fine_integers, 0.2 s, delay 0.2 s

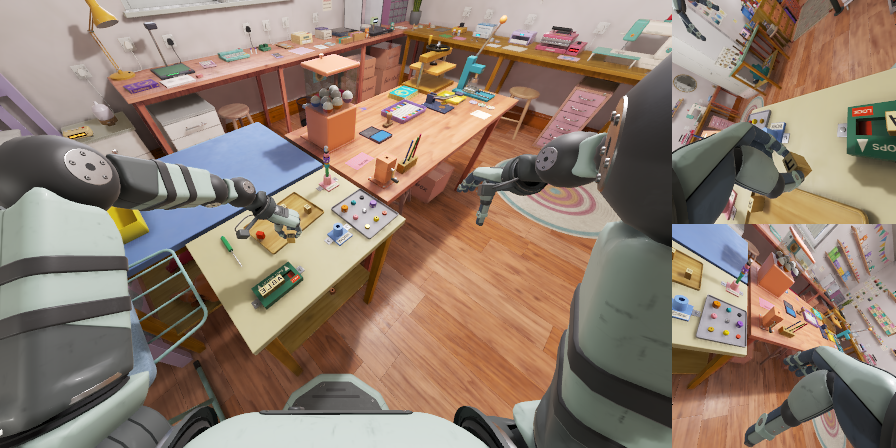R 478 -294 270, 0 0 -100, 100 0 0, 81, tips 13 -10 103, 18 89 104, 3 90 105, -11 90 102. L 532 134 83, 6 4 -100, -11 99 4, 10, tips 13 -24 104, 13 -55 105, 6 -38 53, -9 -36 47. Camera 132 0 617, 64 0 -77, 0 -100 0
47840,-29440,26956,-22218,-22205,16,8060,1252,-1034,10330,1775,8898,10428,330,8962,10529,-1055,8989,10218,53150,13413,8255,-1666,30725,638,987,1267,-2362,10415,1324,-5458,10528,567,-3759,5314,-858,-3563,4713

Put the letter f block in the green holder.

47824,-29423,26968,-22226,-22191,4,8060,1251,-1032,10330,1776,8896,10428,329,8961,10529,-1056,8988,10219,49791,13513,8217,3303,30575,949,0,1351,-3436,10114,1460,-4408,10225,568,-3766,5312,-855,-3526,4787
